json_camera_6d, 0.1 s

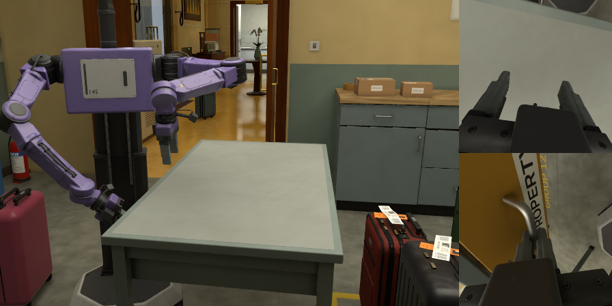R -340 250 1549, 75 59 30, -66 69 30, 10. L -197 7 1477, 4 89 45, 16 -45 88, 74. Base. Camera 682, 0 -97 -26
{"right": {"position": [-0.340, 0.250, 1.549], "rotation": [0.030, 0.418, -0.908, -0.662, 0.689, 0.296], "gripper": 0.010}, "left": {"position": [-0.197, 0.007, 1.477], "rotation": [-0.986, -0.035, 0.163, 0.161, -0.447, 0.880], "gripper": 0.074}, "base": [0.000, 0.000, 0.000]}

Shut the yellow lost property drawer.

{"right": {"position": [-0.331, 0.249, 1.549], "rotation": [0.026, 0.417, -0.909, -0.657, 0.693, 0.299], "gripper": 0.000}, "left": {"position": [-0.195, 0.007, 1.477], "rotation": [-0.986, -0.037, 0.163, 0.162, -0.447, 0.880], "gripper": 0.074}, "base": [0.000, 0.000, 0.000]}
